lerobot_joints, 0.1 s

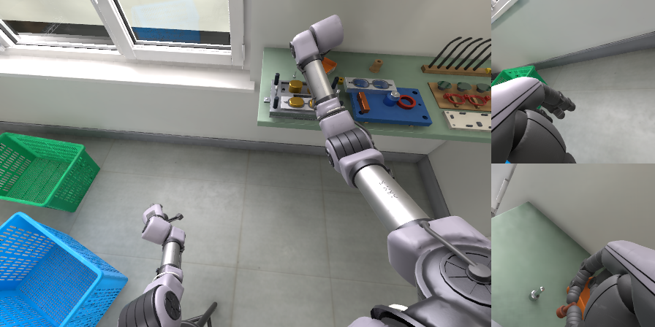R joints 49 34 60 3 -78 24, 613 -650 873, 0 -9 -100, 71 -70 6, 0, tips 15 37 108, 21 52 109, 5 44 65, -12 42 57, -27 38 53. L joints 40 -14 4 -62 -16 62, 617 79 479, 0 0 -100, -100 0 0, 96, tips 15 12 123, 26 -105 124, 5 -106 125, -16 -106 122, -40 -102 103. Torso joints 288. Base. Camera 212 -41 1384, 39 -31 -87, -62 -78 0
{"right_j1.pos": 49.3, "right_j2.pos": 34.0, "right_j3.pos": 60.2, "right_j4.pos": 2.8, "right_j5.pos": -77.5, "right_j6.pos": 23.7, "right_grip.pos": 0, "right_thumb_x.pos": 14.5, "right_thumb_y.pos": 37.3, "right_thumb_z.pos": 107.9, "right_index_x.pos": 21.3, "right_index_y.pos": 52.4, "right_index_z.pos": 109.3, "right_middle_x.pos": 5.0, "right_middle_y.pos": 43.9, "right_middle_z.pos": 64.6, "right_ring_x.pos": -11.7, "right_ring_y.pos": 41.9, "right_ring_z.pos": 56.7, "right_little_x.pos": -27.3, "right_little_y.pos": 38.3, "right_little_z.pos": 52.7, "left_j1.pos": 40.2, "left_j2.pos": -14.0, "left_j3.pos": 4.3, "left_j4.pos": -61.8, "left_j5.pos": -15.8, "left_j6.pos": 61.7, "left_grip.pos": 100, "left_thumb_x.pos": 15.1, "left_thumb_y.pos": 12.0, "left_thumb_z.pos": 123.1, "left_index_x.pos": 25.9, "left_index_y.pos": -105.4, "left_index_z.pos": 124.4, "left_middle_x.pos": 5.0, "left_middle_y.pos": -106.2, "left_middle_z.pos": 125.3, "left_ring_x.pos": -16.1, "left_ring_y.pos": -106.3, "left_ring_z.pos": 121.7, "left_little_x.pos": -39.7, "left_little_y.pos": -102.0, "left_little_z.pos": 103.2, "t1.pos": 287.8, "forward.pos": 0.0, "left.pos": 0.0, "turn_left.pos": 0.0}

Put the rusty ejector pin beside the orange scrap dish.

{"right_j1.pos": 47.8, "right_j2.pos": 34.4, "right_j3.pos": 56.7, "right_j4.pos": 3.4, "right_j5.pos": -72.1, "right_j6.pos": 24.1, "right_grip.pos": 0, "right_thumb_x.pos": 16.1, "right_thumb_y.pos": 42.5, "right_thumb_z.pos": 105.5, "right_index_x.pos": 20.9, "right_index_y.pos": 46.7, "right_index_z.pos": 106.1, "right_middle_x.pos": 5.0, "right_middle_y.pos": 44.4, "right_middle_z.pos": 63.5, "right_ring_x.pos": -11.6, "right_ring_y.pos": 42.4, "right_ring_z.pos": 56.1, "right_little_x.pos": -27.2, "right_little_y.pos": 38.8, "right_little_z.pos": 51.7, "left_j1.pos": 40.3, "left_j2.pos": -14.0, "left_j3.pos": 4.3, "left_j4.pos": -61.7, "left_j5.pos": -15.8, "left_j6.pos": 61.6, "left_grip.pos": 100, "left_thumb_x.pos": 15.0, "left_thumb_y.pos": 11.9, "left_thumb_z.pos": 123.1, "left_index_x.pos": 25.9, "left_index_y.pos": -105.4, "left_index_z.pos": 124.4, "left_middle_x.pos": 5.0, "left_middle_y.pos": -106.2, "left_middle_z.pos": 125.3, "left_ring_x.pos": -16.1, "left_ring_y.pos": -106.3, "left_ring_z.pos": 121.7, "left_little_x.pos": -39.7, "left_little_y.pos": -102.0, "left_little_z.pos": 103.2, "t1.pos": 287.9, "forward.pos": -0.1, "left.pos": 0.0, "turn_left.pos": 0.0}
